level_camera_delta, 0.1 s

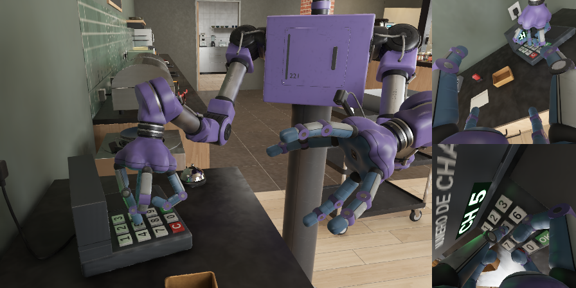R -174 392 646, -14 94 -32, 95 21 21, 14, tips 0 0 179, 34 0 132, 0 34 132, -34 0 132. L 154 256 539, -90 39 -20, -30 -21 93, 195, tips 0 110 179, 110 0 179, 0 -110 179, -110 0 179. Camera 1357, 0 32 95, 100 0 0

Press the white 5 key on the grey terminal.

R504475503498500500501t500499500i500500500m500500500r500500500 L500500500
